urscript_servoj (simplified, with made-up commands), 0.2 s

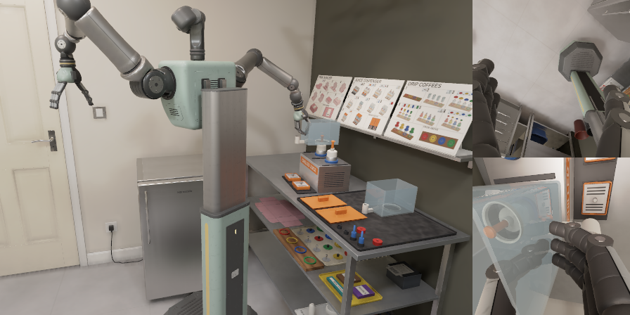R joints -46 124 -88 87 34 16 61, 3 -828 325, -18 -24 -95, 59 75 -30, 0, tips 0 -10 144, 23 6 146, 0 6 146, -23 6 146. L joints 0 136 9 121 -69 43 -137, 392 398 564, 0 0 -100, 0 -100 0, 126, tips 0 76 145, 23 -74 147, 0 -74 147, -23 -74 147. Torso joints 937. Base. Camera -1056 958 728, 65 -71 -27, -74 -68 1
right: servoj([-0.8029, 2.1589, -1.5380, 1.5252, 0.5912, 0.2829, 1.0563])
right: rq_move(255)
right: set_thumb([0.000, -0.010, 0.144])
right: set_index([0.023, 0.006, 0.146])
right: set_middle([0.000, 0.006, 0.146])
right: set_ring([-0.023, 0.006, 0.146])
left: servoj([0.0079, 2.3806, 0.1620, 2.1058, -1.1957, 0.7543, -2.3907])
left: rq_move(0)
left: set_thumb([0.000, 0.076, 0.145])
left: set_index([0.023, -0.074, 0.147])
left: set_middle([0.000, -0.074, 0.147])
left: set_ring([-0.023, -0.074, 0.147])
set_torso([0.937])
set_base([0.000, 0.000, 0.0000])

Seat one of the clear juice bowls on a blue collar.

right: servoj([-0.8200, 2.1235, -1.4562, 1.5237, 0.5052, 0.2430, 1.0367])
right: set_thumb([0.000, 0.015, 0.128])
right: set_index([0.023, -0.008, 0.139])
right: set_middle([0.000, -0.008, 0.139])
right: set_ring([-0.023, -0.008, 0.139])
left: servoj([0.0076, 2.3810, 0.1604, 2.1032, -1.1961, 0.7547, -2.3937])
set_base([0.000, 0.000, 0.0005])
